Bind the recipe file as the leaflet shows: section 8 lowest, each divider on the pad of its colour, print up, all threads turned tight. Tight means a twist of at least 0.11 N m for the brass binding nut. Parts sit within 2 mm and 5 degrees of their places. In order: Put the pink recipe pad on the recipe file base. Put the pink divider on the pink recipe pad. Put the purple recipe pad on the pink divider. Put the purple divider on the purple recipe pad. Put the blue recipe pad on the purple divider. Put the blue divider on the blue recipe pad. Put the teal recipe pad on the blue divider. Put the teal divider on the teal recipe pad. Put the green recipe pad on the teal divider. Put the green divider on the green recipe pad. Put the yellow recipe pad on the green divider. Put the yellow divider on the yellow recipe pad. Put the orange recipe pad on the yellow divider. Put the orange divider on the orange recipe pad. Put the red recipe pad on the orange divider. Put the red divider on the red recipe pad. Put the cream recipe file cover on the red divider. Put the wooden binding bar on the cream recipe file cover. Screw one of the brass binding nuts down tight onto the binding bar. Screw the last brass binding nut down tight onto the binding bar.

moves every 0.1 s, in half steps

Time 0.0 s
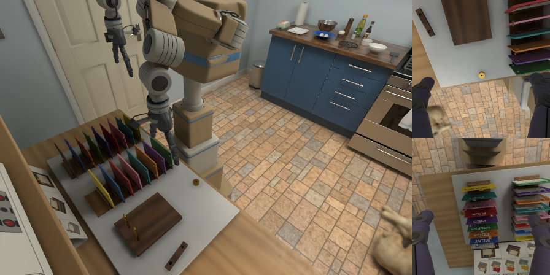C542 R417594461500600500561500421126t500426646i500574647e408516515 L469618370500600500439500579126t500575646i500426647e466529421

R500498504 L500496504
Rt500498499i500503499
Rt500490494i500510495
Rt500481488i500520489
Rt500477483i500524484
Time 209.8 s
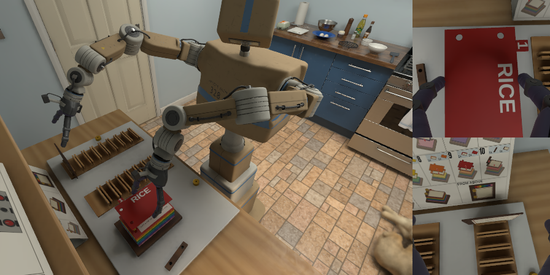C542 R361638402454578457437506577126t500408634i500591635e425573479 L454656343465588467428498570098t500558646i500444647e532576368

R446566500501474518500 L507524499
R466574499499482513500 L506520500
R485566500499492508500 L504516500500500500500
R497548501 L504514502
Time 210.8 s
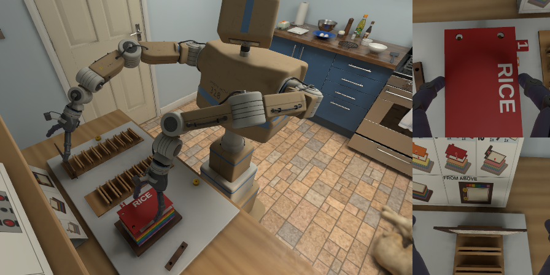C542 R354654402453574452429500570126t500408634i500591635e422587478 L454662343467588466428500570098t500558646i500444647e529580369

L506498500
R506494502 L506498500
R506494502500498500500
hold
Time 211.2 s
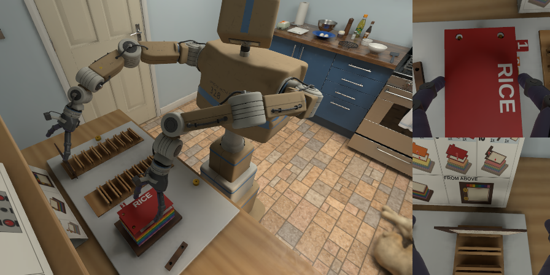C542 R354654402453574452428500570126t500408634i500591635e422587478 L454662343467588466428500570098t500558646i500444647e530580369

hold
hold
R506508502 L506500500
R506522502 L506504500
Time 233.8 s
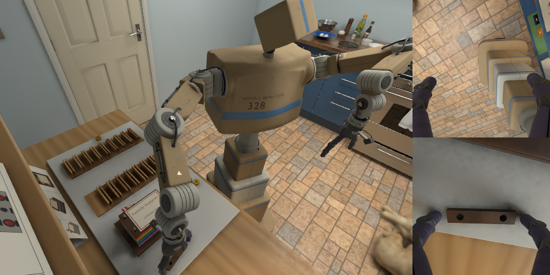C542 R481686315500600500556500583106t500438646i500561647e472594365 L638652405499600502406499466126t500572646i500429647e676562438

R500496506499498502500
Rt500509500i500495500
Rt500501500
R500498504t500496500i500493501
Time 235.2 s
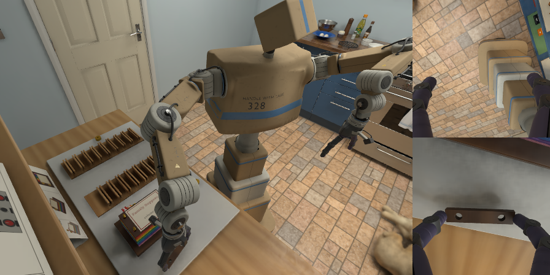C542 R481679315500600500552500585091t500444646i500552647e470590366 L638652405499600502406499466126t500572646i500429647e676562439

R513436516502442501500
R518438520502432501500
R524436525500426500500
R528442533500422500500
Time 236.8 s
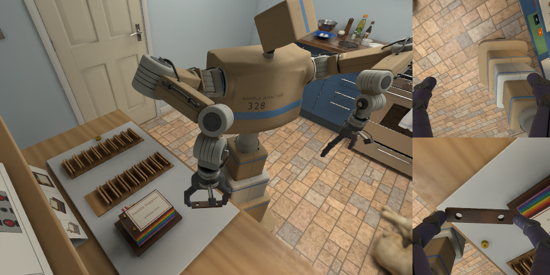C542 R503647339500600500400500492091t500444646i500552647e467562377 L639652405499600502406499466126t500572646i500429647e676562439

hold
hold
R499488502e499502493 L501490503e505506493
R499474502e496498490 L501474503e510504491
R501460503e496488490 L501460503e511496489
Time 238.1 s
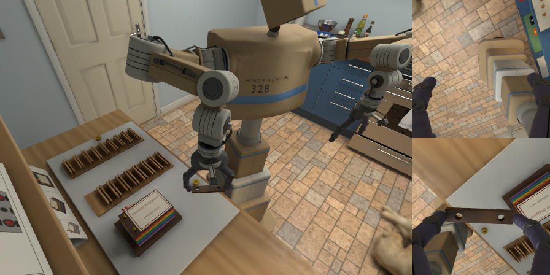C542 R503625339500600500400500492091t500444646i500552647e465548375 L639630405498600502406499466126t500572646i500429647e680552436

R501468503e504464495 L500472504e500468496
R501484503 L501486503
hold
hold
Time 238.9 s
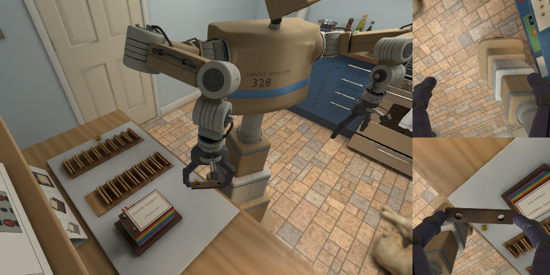C542 R503622339500600500400500492091t500444646i500552647e465544374 L638627405499600502406499466126t500572646i500429647e680548436

R465514501500512500500e483498510
R440524499500522500500e472502515
R417534497500528500500e460514518
R405542496498534499500
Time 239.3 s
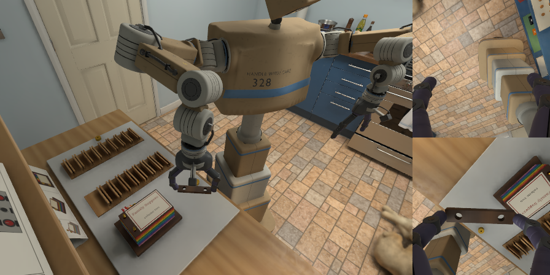C542 R491627338500600500400500507091t500444646i500552647e458545378 L639627405498600502406499466126t500572646i500429647e680548436

R401544494497538501500
R398546495499542502500
R400544496499544502500
R400544496499546502500
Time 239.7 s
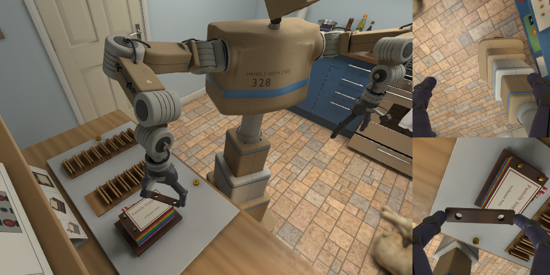C542 R470638336501600500407501536091t500444646i500552647e447554383 L638626405499600502406499466126t500572646i500429647e680548436

R400544496499546502500
R407542495498544504500
R415540496498540504500
R441534497497528501500e497528497
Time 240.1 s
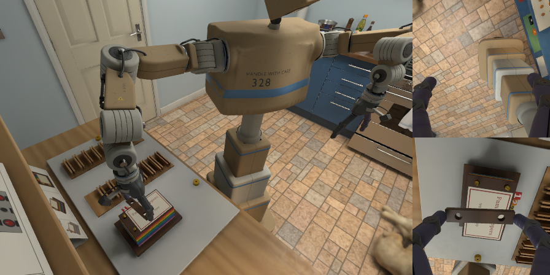C542 R450648334500600500423500564091t500444646i500552647e443560385 L638626405499600502406499466126t500572646i500429647e680548436

R468526500497516501500e500524496
R490514503e502518494
Re504504495
R501496503
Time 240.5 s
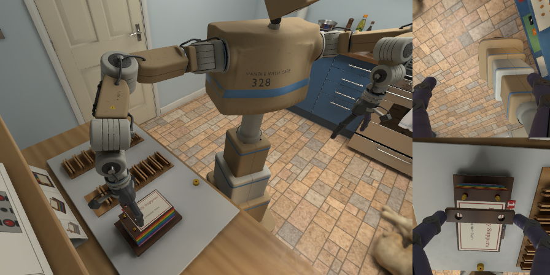C542 R445652334500600500428500569091t500444646i500552647e442564385 L638627405499600502406499466126t500572646i500429647e680548436

hold
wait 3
R503496503
hold
R503494503
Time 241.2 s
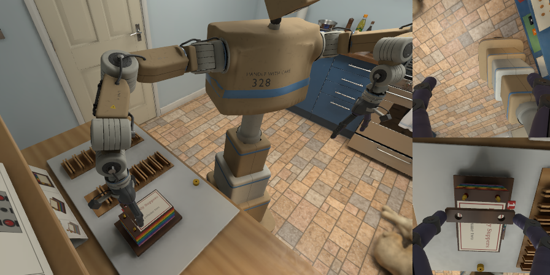C542 R445652334500600499428500569091t500444646i500552647e442564385 L638626405499600502406499466126t500572646i500429647e680548436

hold
R503496503
hold
R498500499
R488506493500502500500
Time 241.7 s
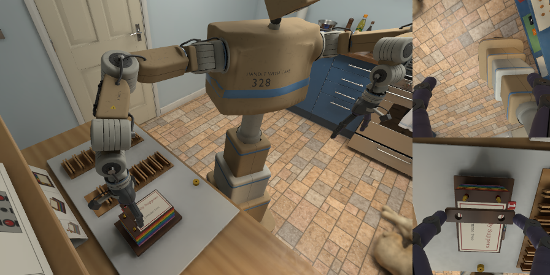C542 R445652333500600499428500569091t500444646i500552647e443564384 L638626405499600502406499466126t500572646i500429647e680548436

R487510490
R491512494e512516486
R496512500e506518491
R498512504
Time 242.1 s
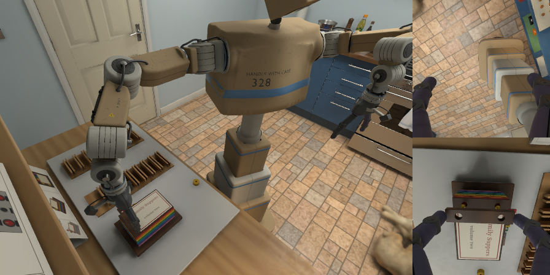C542 R443656331500600500428500570091t500444646i500552647e444566382 L638626405499600502406499466126t500572646i500429647e680548436

R501510503
R503510503
R502510505
R501510503
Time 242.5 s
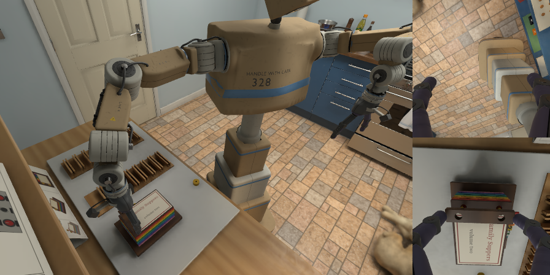C542 R443659331500600500428500570091t500444646i500552647e445568382 L638627405499600502406499466126t500572646i500429647e680548436

R500510504
R500508504
R501504503
hold
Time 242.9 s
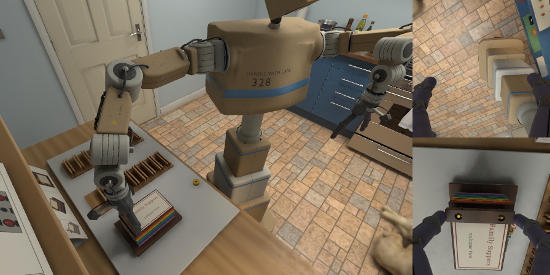C542 R443661331500600500428500570091t500444646i500552647e445569382 L638626405499600502406499466126t500572646i500429647e680548436

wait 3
R500498504
R500504504
R500508504
R503508503
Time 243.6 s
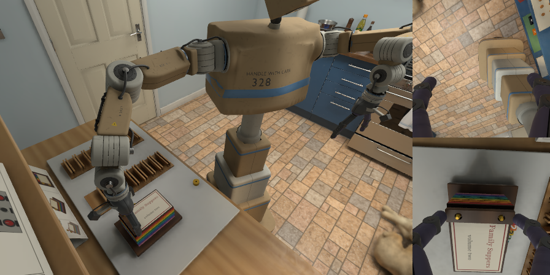C542 R442663331500600500428500570091t500444646i500552647e445569381 L638626405499600502406499466126t500572646i500429647e680548436

R503506503
R503504503
hold
R501496503
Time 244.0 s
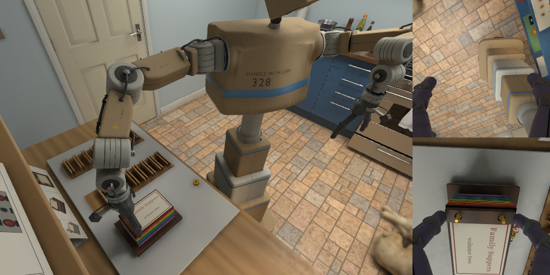C542 R443664331500600499428500570091t500444646i500552647e446570381 L638626405499600502406499466126t500572646i500429647e680548436

hold
Rt500508501i500488500
Rt500503500i500496500
Rt500499500i500501500
Rt500497500i500503500
Rt500495500i500505500
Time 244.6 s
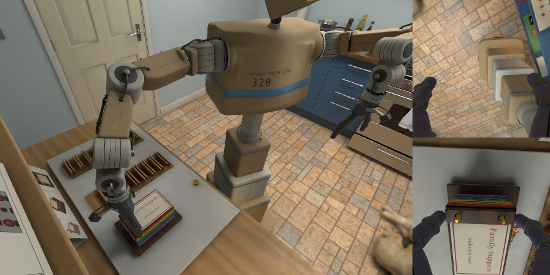C542 R443664331500600499428500570095t500442646i500554647e446570381 L638626405499600502406499466126t500572646i500429647e680548436

Rt500492500i500509500
Rt500496500
Ri500504500
hold
Rt500501500
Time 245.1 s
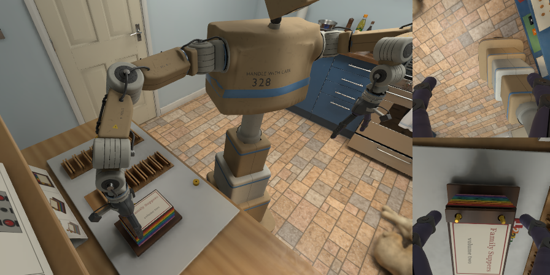C542 R443664331500600499428500570108t500437646i500562647e446570381 L638626405499600502406499466126t500572646i500429647e680548436

hold
R503494503
R503490503
R500476504
R500462504
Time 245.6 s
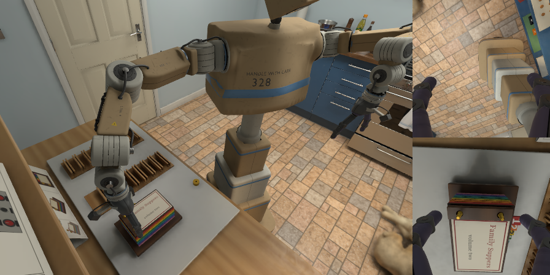C542 R443661331500600499428500570108t500437646i500562647e445569381 L638626405499600502406499466126t500572646i500429647e680548436

R501458503
R503458503
R503474503
hold
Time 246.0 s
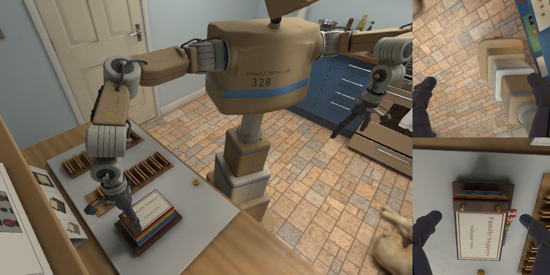C542 R443655331500600499428500570108t500437646i500562647e444566383 L638626405499600502406499466126t500572646i500429647e680548436

R500496504
hold
B499500501
R503496503 B492496506
B480489516
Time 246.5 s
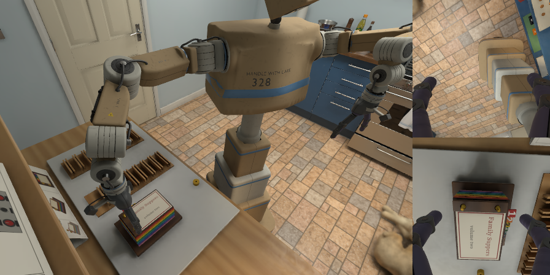C542 R443655331500600500428500569108t500437646i500562647e444566383 L638627406498600503406499466126t500572646i500429647e679548438

B468482526
B460478532
B456477534
B459478532
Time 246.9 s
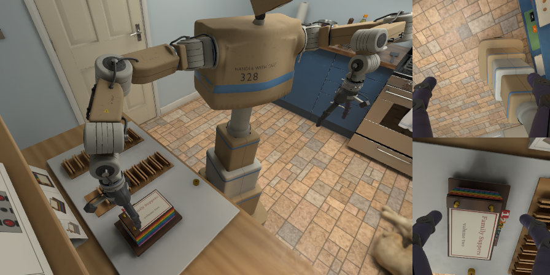C542 R440655334500600499422501563108t500437646i500562647e437566385 L628626426499600502409499458126t500572646i500429647e668548460

B467482526
B478488518
hold
hold
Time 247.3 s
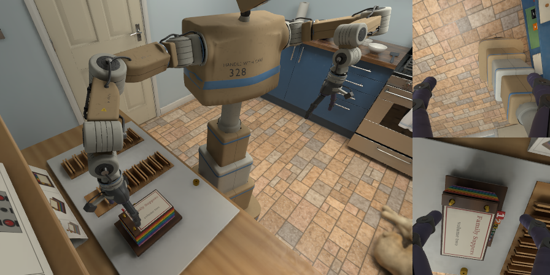C542 R439655335500600499419500558108t500437646i500562647e435566385 L622626436498600502412500453126t500572646i500429647e659548473

hold
hold
hold
hold
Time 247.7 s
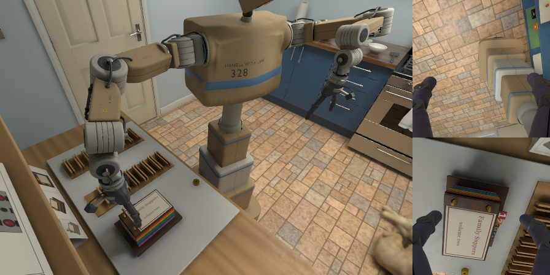C542 R440655334500600499419500558108t500437646i500562647e434566385 L623627436498600502412499453126t500572646i500429647e659548473

hold
hold
hold
hold
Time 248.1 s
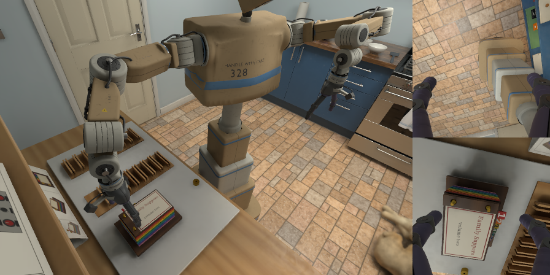C542 R440655334500600499419500558108t500437646i500562647e434566385 L623627436498600502412499453126t500572646i500429647e659548473

R507478509500502500500t500503500i500497500
R518460520500500500500t500512500i500488500
R544466546500486500500
R572484572500470500500t500508500i500488500
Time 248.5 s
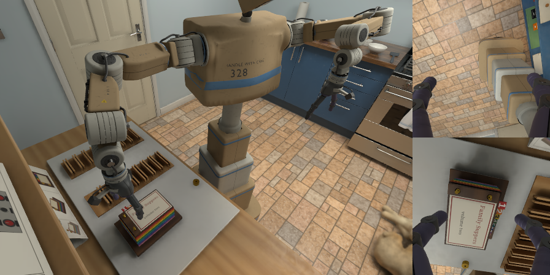C542 R444650339500600499417500556089t500447646i500553647e430565388 L623626436498600502412500453126t500572646i500429647e659548473

R588492586502460501500t500504500i500488500
R593494590503456499500t500504500i500488500
R595498590503454499500t500506500i500488500
R594498592503452499500t500508500i500488500
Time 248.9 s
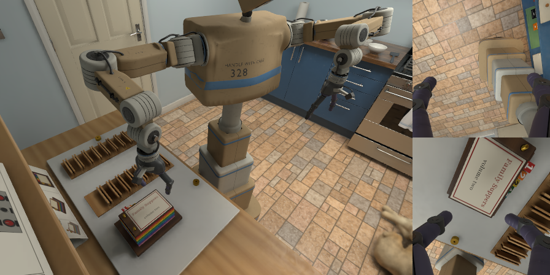C542 R463649356499600499404500528070t500453646i500539647e427566392 L623626436498600502412499453126t500572646i500429647e659548473

R594498592503450499500t500508500i500490500e524486477
R592498593503448497500t500508500i500495500e538478470
R593498594503446497500t500511500i500497500
R590502593503448499500t500502499i500496499
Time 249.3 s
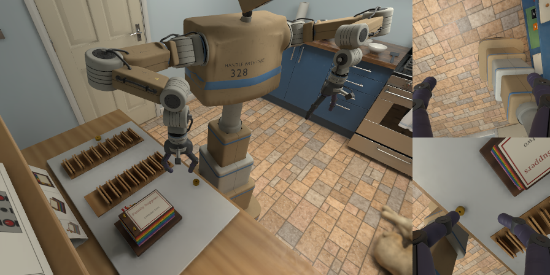C542 R482649375500600498400500491050t500464646i500531647e434562386 L623627436498600502412500453126t500572646i500429647e659548472

R579526582503458499500t500504499i500490498
R562554566503478499500i500499500
R537584541503508497500t500506500i500496500
R512600518503534497500t500504501i500504501
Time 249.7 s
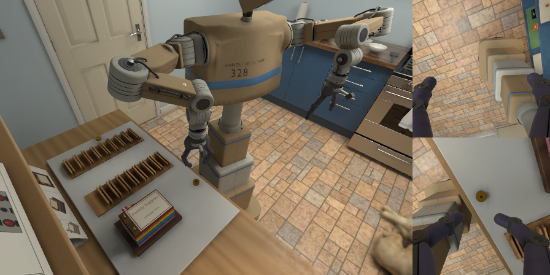C542 R495660388500600499403499475041t500468645i500526646e450566376 L623627436498600502412499453126t500572646i500429647e659548472

R498588506501542498500e515552491
R497560503500534500500e513534495
R499528502498518499500i500502500
R500510504
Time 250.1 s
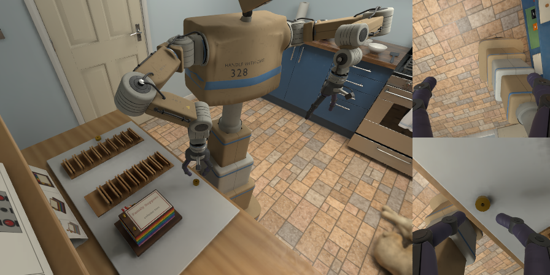C542 R495674388499600500400499498041t500471646i500528647e453574375 L623626436498600502412499453126t500572646i500429647e659548473

hold
hold
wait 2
R499498502
R497498501
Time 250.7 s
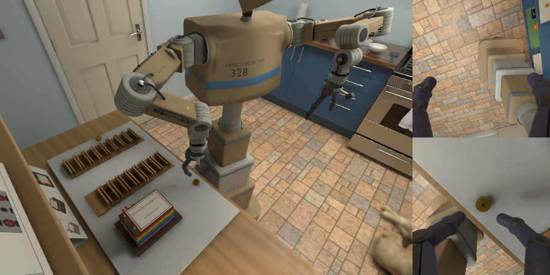C542 R495674389500600499400500498042t500471646i500529647e453575375 L623627436498600502412499453126t500572646i500429647e659548472

hold
hold
hold
R499518502
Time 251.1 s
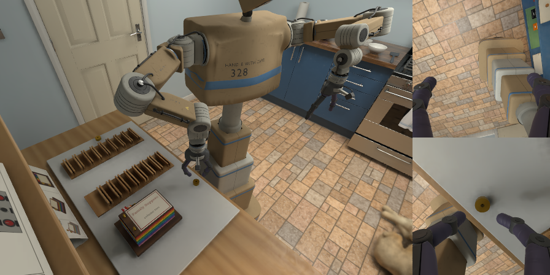C542 R495675388500600499400500498042t500471646i500529647e452575375 L623626436498600502412499453126t500572646i500429647e659548472

R497538501
R496546500
R495542502
R497530503
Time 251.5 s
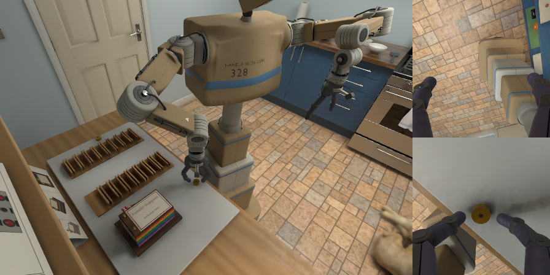C542 R494684388500600500400500498042t500471646i500529647e453580376 L623627436498600502412499453126t500572646i500429647e659548472

R499516502
R501504503
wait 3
R499498502
R499500502
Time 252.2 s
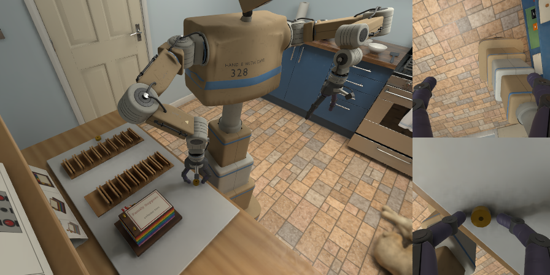C542 R494686388500600499400500498042t500471646i500529646e453582376 L623626436498600502412499453126t500572646i500429647e659548472

hold
hold
R499496502502500501500t500513500i500488500
R501494503
Rt500505499i500492500
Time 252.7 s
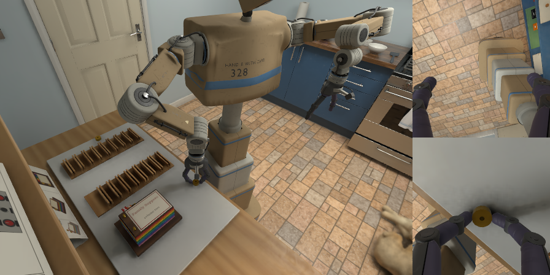C542 R494685388500600500400500498024t500481647i500521647e453582376 L623627436498600502412499453126t500572646i500429647e659548472

Rt500504498i500494498
Rt500507497i500490496
Rt500510497i500488496
hold
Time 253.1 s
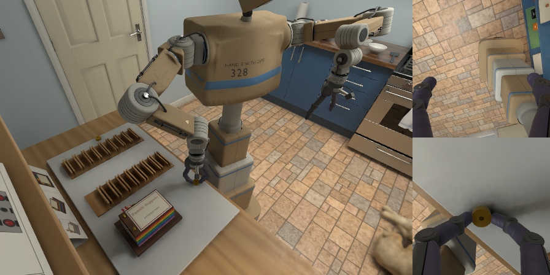C542 R494685388500600500400500498022t500481646i500520646e454582376 L623626436498600502412499453126t500572646i500429647e659548472

Rt500509497i500488496
hold
hold
R499474502500496500500
R496448498500488500500
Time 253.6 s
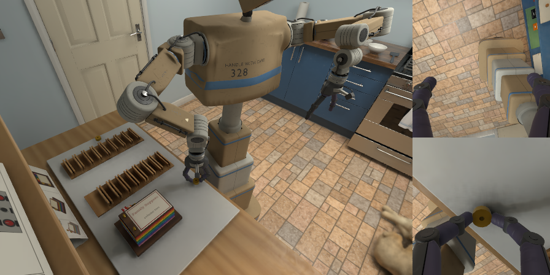C542 R494682388500600500400500496022t500481646i500520646e453581376 L623627436498600502412499453126t500572646i500429647e659548472

R487424490500476500500
R474412479500468500500
R453416461500478500500
R435430448500498500500
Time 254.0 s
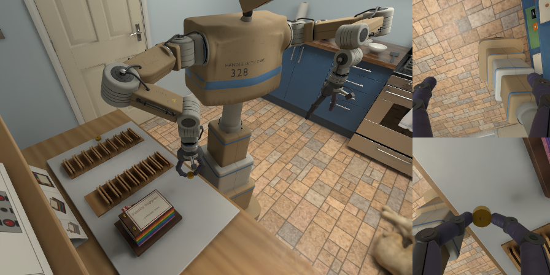C542 R487666382501600500402501480022t500481646i500520646e442570380 L623627436498600502412499453126t500572646i500429647e659548473

R419448435500516500500
R407464421499528502500
R402472417501532503500
R403474420501532503500
